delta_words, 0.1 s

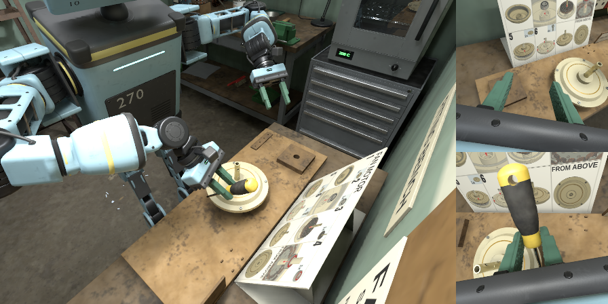R -5 508 387, 64 75 -18, -39 12 -91, 25. L 154 451 695, 28 58 -77, -95 7 -29, 56. Base. Camera 694, -1 69 72, 100 2 0

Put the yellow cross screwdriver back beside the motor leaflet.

R right 4 down 10 near 12 tipaway 6 cw 14 tipleft 2 close 25 L right 21 down 12 away 27 tipnear 2 ccw 10 tipleft 4 B500500500
